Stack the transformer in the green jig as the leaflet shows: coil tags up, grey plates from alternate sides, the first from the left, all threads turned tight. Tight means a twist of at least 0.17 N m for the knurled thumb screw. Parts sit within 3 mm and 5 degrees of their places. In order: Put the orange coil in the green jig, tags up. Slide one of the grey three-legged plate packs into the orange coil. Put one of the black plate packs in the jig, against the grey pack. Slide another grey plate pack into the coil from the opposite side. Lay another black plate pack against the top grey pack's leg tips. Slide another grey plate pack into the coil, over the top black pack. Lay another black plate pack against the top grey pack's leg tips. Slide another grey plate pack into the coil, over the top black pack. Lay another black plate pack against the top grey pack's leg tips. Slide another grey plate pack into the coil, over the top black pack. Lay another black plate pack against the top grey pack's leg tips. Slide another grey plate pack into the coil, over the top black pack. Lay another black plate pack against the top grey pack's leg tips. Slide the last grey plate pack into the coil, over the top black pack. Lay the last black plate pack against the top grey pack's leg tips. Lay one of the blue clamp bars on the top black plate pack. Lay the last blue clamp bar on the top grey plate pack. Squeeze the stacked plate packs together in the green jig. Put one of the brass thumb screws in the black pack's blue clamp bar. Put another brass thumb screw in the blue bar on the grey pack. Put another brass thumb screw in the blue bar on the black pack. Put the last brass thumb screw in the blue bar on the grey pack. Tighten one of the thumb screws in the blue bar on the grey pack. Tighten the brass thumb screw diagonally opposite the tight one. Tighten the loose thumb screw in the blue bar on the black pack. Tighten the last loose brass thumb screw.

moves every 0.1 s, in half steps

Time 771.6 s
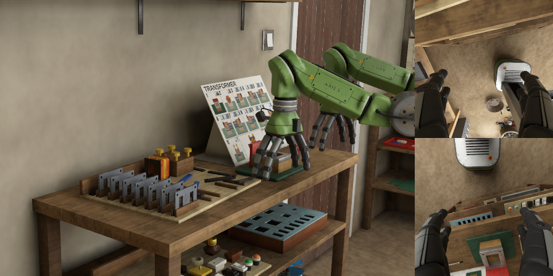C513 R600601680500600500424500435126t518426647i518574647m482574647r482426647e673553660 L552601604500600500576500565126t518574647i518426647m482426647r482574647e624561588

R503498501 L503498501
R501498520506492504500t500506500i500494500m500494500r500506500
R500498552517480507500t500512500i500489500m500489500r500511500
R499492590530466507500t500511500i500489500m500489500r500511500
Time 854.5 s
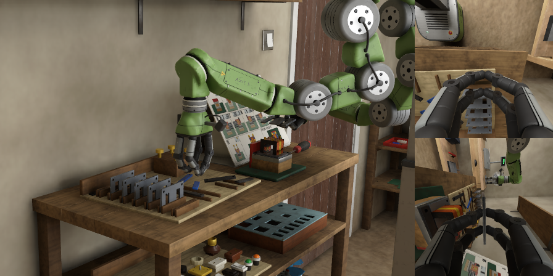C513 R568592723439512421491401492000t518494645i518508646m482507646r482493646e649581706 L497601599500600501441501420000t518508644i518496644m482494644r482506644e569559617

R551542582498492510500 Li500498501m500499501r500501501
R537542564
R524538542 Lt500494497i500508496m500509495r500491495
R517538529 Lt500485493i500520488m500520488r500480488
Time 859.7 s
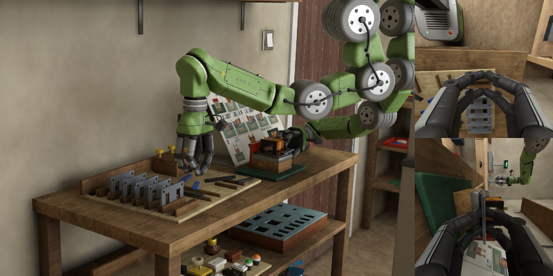C513 R567618728441509420495400492000t518493645i518507645m482507646r482493646e642586717 L497601599500600501441501420000t518509645i518494645m482493645r482507645e569559617

Lt500496498i500506497m500506497r500494497
Lt500487493i500518489m500518489r500482489
Lt500481489i500526483m500526482r500474482
Lt500489494i500516491m500516490r500484490
Lt500496499i500506498m500506498r500494498
Lt500503501i500497502m500497502r500503502
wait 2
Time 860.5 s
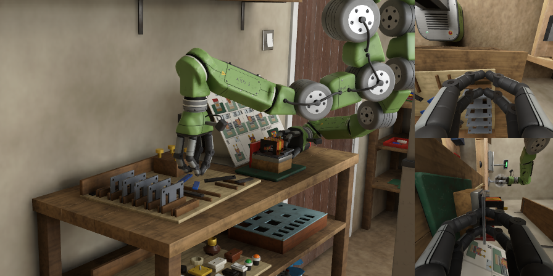C513 R567618728441509420495400492000t518493645i518507645m482507646r482493646e642586717 L497601599500600501441501420000t518510644i518494645m482492645r482508645e569559617

Lt500497499i500504498m500505498r500495498
R502498499500500500500 Lt500487495i500516491m500518491r500483491
Lt500481490i500526483m500527483r500473483
Lt500482490m500526483r500474483
Lt500484490i500524484m500524484r500475484
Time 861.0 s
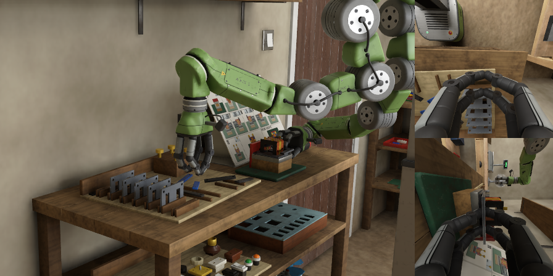C513 R567618728441509420495400493000t518493645i518507645m482507646r482493646e642586717 L497601599500600501441501420000t518506643i518496644m482495643r482505643e569559617

R502500499t500521488i500468479m500468480r500531481 Lt500488493i500519488m500520488r500480488
Rt500506497i500489496m500489496r500510496 Lt500495496i500510494m500510494r500489494
Rt500499500i500501500m500501500r500499500 Lt500502500i500501500m500501500r500499500
Rt500499500 Lt500504501i500496502m500497501r500503501
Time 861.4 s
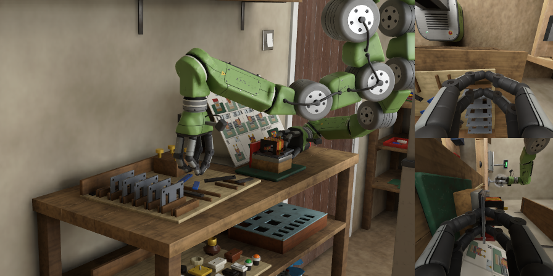C513 R567618728441509420495400492002t518491646i518509646m482509647r482491647e643586717 L497601599500600501441501420000t518509643i518496644m482494644r482506644e569559617

Rt500499499i500502499m500502499r500500499
Rt500499499i500502499m500502499r500499499 Li500498501r500501500
Rt500494500i500506500m500507500r500493499 Lt500491497i500512494m500513494r500487494
Rt500490501i500508501m500509501r500489500 Lt500482492i500524486m500525486r500475486
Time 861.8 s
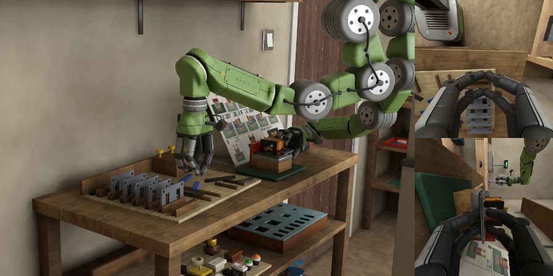C513 R567618728441509420495400492011t518486646i518513645m482513646r482487646e643586717 L497601599500600501441501420000t518508643i518496644m482494643r482506643e569559617

Rt500490501i500507501r500490500 Lt500481490i500525483m500527483r500474483
Rt500496500r500496500 Lt500490495i500516491m500517491r500483491
R503500501t500501500 Lt500497498i500506497m500507497r500493497
R505500504504500498500t500502500i500501500r500501500 Lt500503501i500497501m500498501r500502501
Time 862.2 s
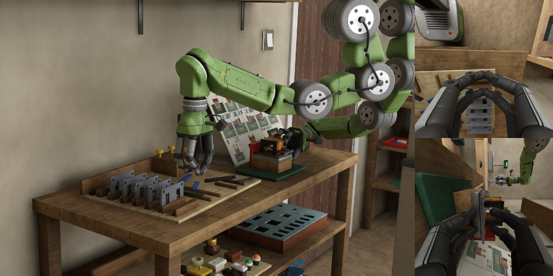C513 R567618728441509420495400492022t518480646i518518646m482519647r482480646e643586717 L497601599500600501441501420000t518507643i518496644m482495643r482505644e569559617

R509500509507500496500 Lt500503501i500497502
R514498515512500492500
R517496520514500488500 Lt500496498i500507497m500506497r500494497
R517498520520500485500 Lt500486494i500519489m500517490r500482490
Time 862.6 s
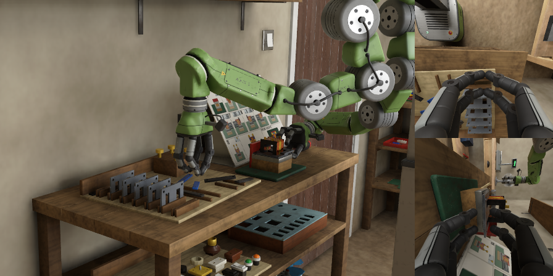C513 R570618732442522422487402482021t518481646i518519646m482519647r482481646e643585717 L497601599500600501441501420000t518508644i518496644m482494643r482506644e569559617

R515502517525500483500 Lt500481490i500527482m500525483r500475483
R510504511528500479500 Lt500486493i500521488m500520488r500480488
R507504505528500479500 Lt500493497i500511494m500510495r500490495
R505504502528498479500 Lt500501500i500501500m500500501r500500501
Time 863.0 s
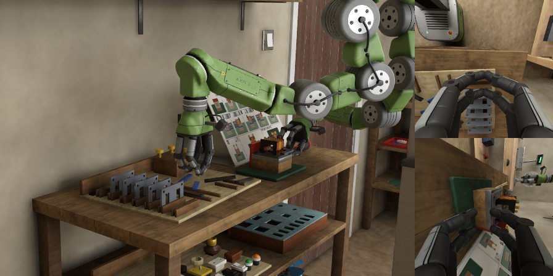C513 R572620735447546429473411463022t518481646i518519646m482519647r482481646e645584714 L497601599500600501441501420000t518507644i518496644m482494643r482505643e569559617

R503504501526498480500 Lt500503501i500498501m500497502r500503502
R499504498523500484500 Li500498501
R497502495519500488500
R495500491512500492500 Lt500491496i500512494m500513494r500487494
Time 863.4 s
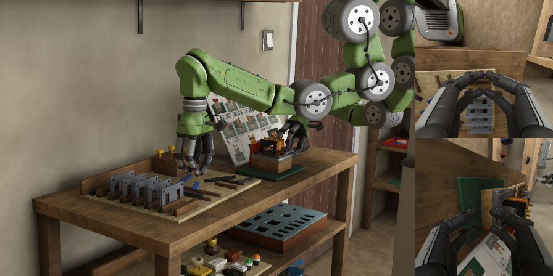C513 R571621734454563437463422449022t518481646i518519646m482519647r482481646e646584711 L497601599500600501441501420000t518509644i518494645m482492644r482508644e569559617

R495500489506500495500 Lt500482492i500524486m500525486r500475486
R493500486 Lt500481490i500526483m500527483r500473483
R492500484 Lt500489495i500516491m500517491r500483491
R494500488 Lt500497498i500507497m500507497r500493497
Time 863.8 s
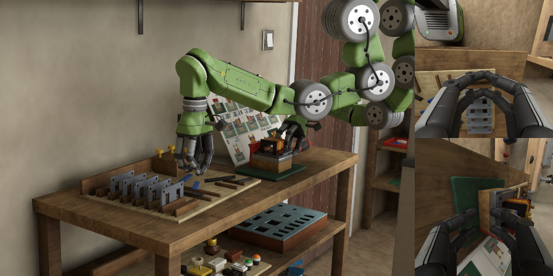C513 R569622731455565438462424448021t518481646i518519646m482519647r482481646e646584710 L497601599500600501441501420000t518506644i518496644m482495643r482505644e569559617

R495498489 Lt500503501i500498501m500498501r500502501
R495498491 Li500498501
Lt500502500
Lt500496498i500506497m500506497r500494497
Lt500487494i500518490m500517490r500482490
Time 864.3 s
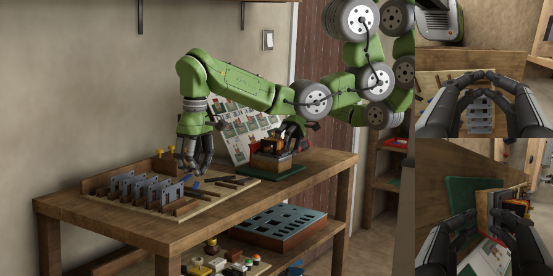C513 R568621730455564438462424448021t518481646i518519646m482519647r482481646e646584709 L497601599500600501441501420000t518509644i518495645m482493644r482507644e569559617

Lt500481490i500526483m500525483r500474483
Lt500489494i500516491m500516491r500484491
Lt500497498i500506497m500506498r500494497
Lt500503501i500497502m500497502r500503502
Lt500503501
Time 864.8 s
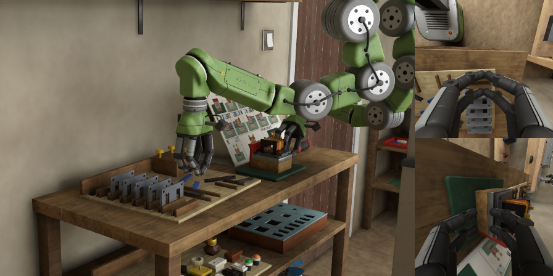C513 R568621730455564438462424448021t518481646i518519646m482519647r482481646e646584709 L497601599500600501441501420000t518509644i518495645m482493644r482507644e569559617

Li500498501
Lt500494498i500508496m500508497r500492496
Lt500485493i500520488m500521489r500479488
Lt500481490i500526483m500527483r500473483
Lt500486493i500520488m500520488r500479488
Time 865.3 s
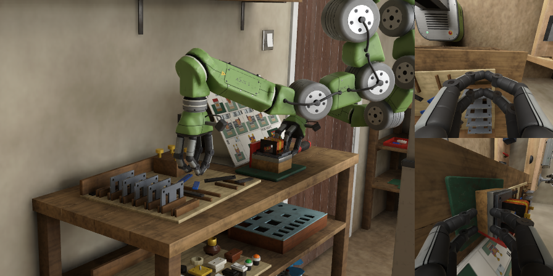C513 R568621730455564438462424448021t518481646i518519646m482519647r482481646e646584709 L497601599500600501441501420000t518506644i518496644m482495643r482505643e569559617

R502500499 Lt500494497i500510495m500511495r500489495
R501500497 Lt500501500i500500501m500501500r500499500
Lt500503501i500498502m500498501r500502501
R501498497 Li500498501
R498498496 Lt500501500
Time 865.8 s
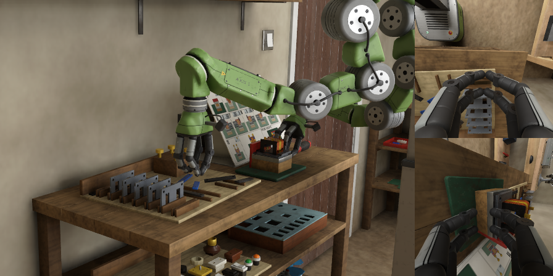C513 R568622730455564438462424448021t518481646i518518646m482518647r482481646e646584709 L497601599500600501441501420000t518509645i518494645m482493644r482507644e569559617

Rm500501500 Lt500492496i500511494m500511494r500489494
R500500496i500501501 Lt500483491i500523486m500522486r500478486
Ri500502501m500503500 Lt500481490i500526483m500525483r500475483
Rm500503501 Lt500488494i500517490m500516491r500484491
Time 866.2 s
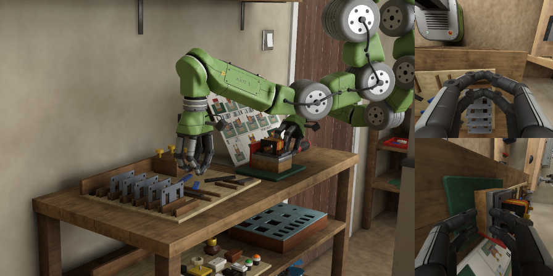C513 R568621729455564438462423448020t518481646i518517646m482517646r482481646e646584709 L497601599500600501441501420000t518507644i518496644m482495642r482505643e569559617

Rm500504501 Lt500496498i500507496m500506497r500494497
Ri500504501 Lt500503501i500498501m500497502r500503502
Li500498501
Ri500504501m500504501
Ri500504502m500505502 Lt500497499i500504498m500506498r500494498
Ri500505502 Lt500488494i500517491m500518491r500481491
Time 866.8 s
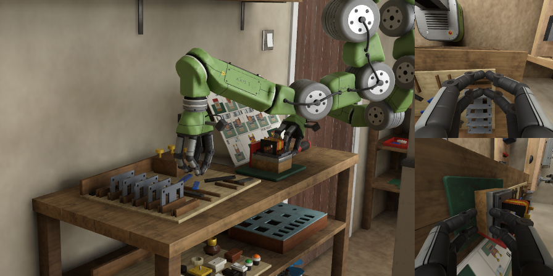C513 R568621730455564438462423448020t518481646i518518646m482518646r482481646e646584709 L497601599500600501441501420000t518508644i518495644m482494644r482506644e569559617

Rm500505502 Lt500481489i500526483m500527483r500472483
Ri500505502 Lt500486492i500520487m500522487r500478487
Rm500505502 Lt500493497i500510495m500512494r500488494
Ri500506502m500506502 Lt500501500i500500501m500502499r500498499
Lt500503501i500497502m500499501r500502501
R501496497 L503498505t500504501i500495502m500497501r500503501
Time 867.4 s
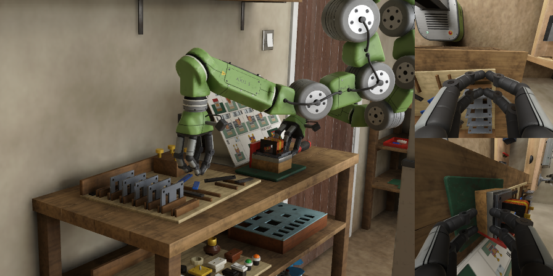C513 R568621730455564438462424448021t518481646i518518647m482518646r482481646e646584709 L497601599500600501441501420000t518510644i518494645m482493644r482507644e569559617

R504492503 L501496515t500508501i500489502m500490502r500510502
R512488514502500499500i500505501 L501492533t500512502i500484502m500483502r500517502
R520482530504500498500i500498499m500498499 L502488553500498500500t500511501i500486501m500484501r500516501
R529478548506500495500 L503486572t500506501m500491501r500509501e507500519
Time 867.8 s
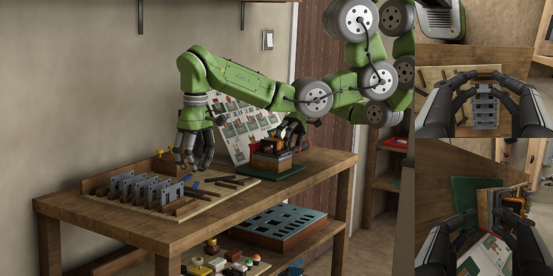C513 R571618734455566440461425447025t518481646i518522647m482522647r482481646e646583710 L497600608500600500441500419027t518522646i518479647m482477646r482523646e570558619

R536476567510500493500i500496499m500496499e494490514 L504486586500498500500i500497500m500498500r500502500e506500520
R541478580515500490500 L504496590500496500500t500499500
R543480588518498486500 L504510588i500501500m500502500r500498500
R547480591519498484500 L502530578503498501500
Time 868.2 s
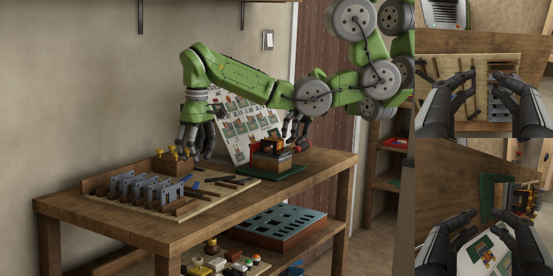C513 R579614750460574446456433440022t518481646i518519647m482519647r482481646e643579718 L497600626500600499443500418029t518522646i518478647m482477646r482523646e571558624

R550480589520500483500 L502552560503498501500t500499500i500501500m500502500r500498500
R555480586523500484500 L502564544500498500500i500501500
R562480581523500484500 L502566526501498502500
R569480577523500484500 L502556513m500501500r500499500
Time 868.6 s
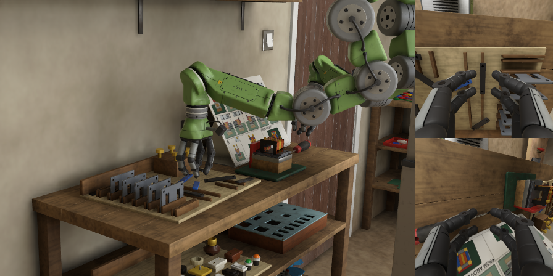C513 R593610772471587461448451430022t518481646i518519647m482519647r482481646e641569726 L498614637500600500444500417027t518521646i518479647m482478646r482521646e572564626

R575480572523500484500 L503538505501498502500t500499500
R581480562520500483500 L503522501i500501499m500501500r500499500
R586482555520498483500 Lm500501500
R591482550523498484500 Li500501500
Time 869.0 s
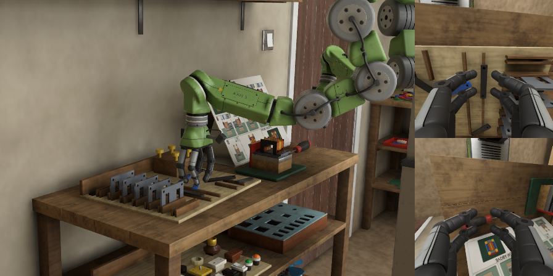C513 R611607786481595475444469423022t518481646i518519647m482519647r482481646e643562729 L497619637500600500445500417025t518520646i518480646m482480646r482520646e573567626

R595482546523500484500
R597484540520500483500
R598484537520500483500
R592486534521500485500
